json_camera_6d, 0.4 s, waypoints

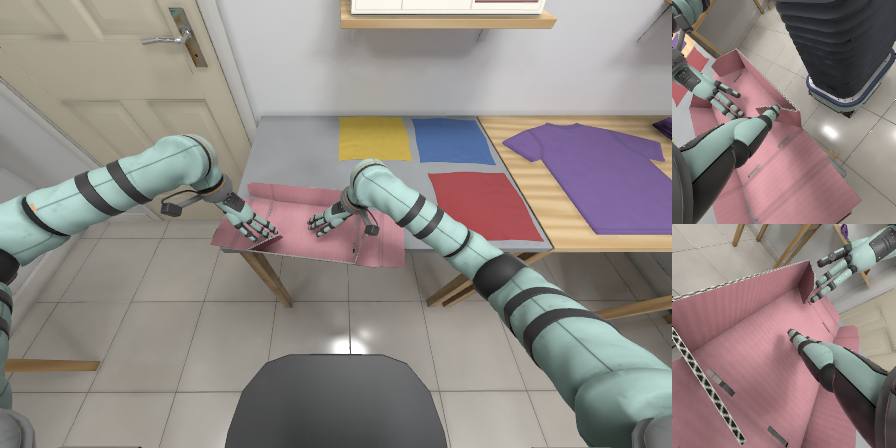R 15 13 598, 23 46 85, -96 -2 27, 25, tips 47 87 63, 23 121 81, 4 129 85. L -240 8 543, -42 45 79, -90 -30 -30, 25, tips 47 -87 62, 22 -120 83, 3 -128 86. Base. Head 0 45. Camera 1280, 0 -54 -84
{"right": {"position": [0.015, 0.013, 0.598], "rotation": [-0.141, 0.886, -0.443, -0.962, -0.017, 0.272], "gripper": 0.025, "thumb": [0.047, 0.087, 0.063], "index": [0.023, 0.121, 0.081], "middle": [0.004, 0.129, 0.085]}, "left": {"position": [-0.240, 0.008, 0.543], "rotation": [-0.103, 0.839, -0.534, -0.903, -0.304, -0.303], "gripper": 0.025, "thumb": [0.047, -0.087, 0.062], "index": [0.022, -0.120, 0.083], "middle": [0.003, -0.128, 0.086]}, "base": [0.000, 0.000, 0.000], "head": [0.001, 0.787]}

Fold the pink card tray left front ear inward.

{"right": {"position": [0.018, 0.017, 0.602], "rotation": [-0.131, 0.884, -0.450, -0.953, 0.012, 0.302], "gripper": 0.011, "thumb": [0.047, 0.087, 0.063], "index": [0.023, 0.121, 0.081], "middle": [0.009, 0.117, 0.097]}, "left": {"position": [-0.259, -0.007, 0.543], "rotation": [-0.104, 0.839, -0.535, -0.903, -0.305, -0.303], "gripper": 0.024, "thumb": [0.047, -0.087, 0.063], "index": [0.023, -0.120, 0.081], "middle": [0.004, -0.128, 0.086]}, "base": [0.000, 0.000, 0.000], "head": [0.002, 0.787]}
